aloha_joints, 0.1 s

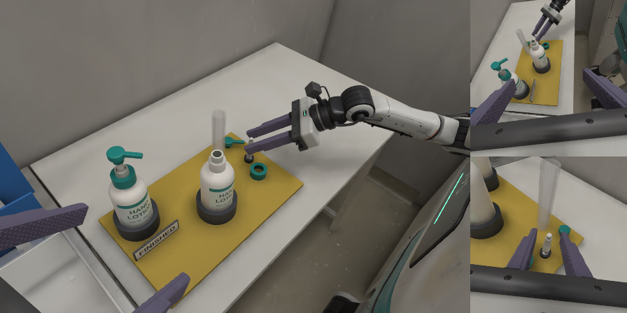R joints 20 43 -32 121 -141 54 12, 527 -122 82, 66 48 -57, 59 -81 0, 44. L joints 14 79 20 109 131 -92 133, 368 294 323, 19 -75 -63, -98 -20 -5, 128. Torso joints 337. Base. Camera 196 332 627, 44 -52 -73, -73 -68 5
[0.238, 1.371, 0.348, 1.903, 2.282, -1.599, 2.314, 1.00, 0.351, 0.749, -0.561, 2.120, -2.457, 0.950, 0.211, 0.34, 0.337, 0.000, 0.000, 0.000]

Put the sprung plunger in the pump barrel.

[0.238, 1.370, 0.348, 1.903, 2.282, -1.599, 2.314, 1.00, 0.350, 0.749, -0.561, 2.120, -2.458, 0.949, 0.211, 0.03, 0.337, 0.000, 0.000, 0.000]
